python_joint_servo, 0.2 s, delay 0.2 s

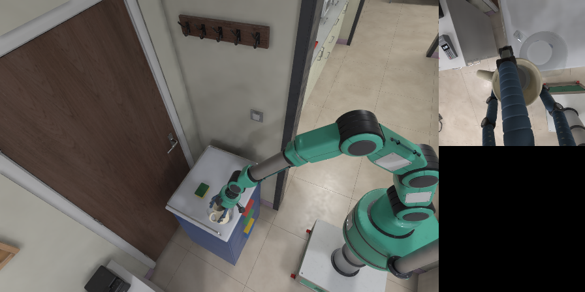R joints -22 21 26 90 19 21 -25, 781 340 1138, 32 26 -91, 51 -86 -6, 88. Torso joints 286. Camera 404 711 2333, 39 -49 -78, -86 -49 -12
arm.servo_j([-0.382, 0.358, 0.453, 1.579, 0.338, 0.366, -0.437])
arm.gripper.move(0.088)
torso.move(0.286)

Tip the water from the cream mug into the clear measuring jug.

arm.servo_j([-0.303, 0.372, 0.488, 1.530, 0.774, 0.557, -0.784])
arm.gripper.move(0.078)
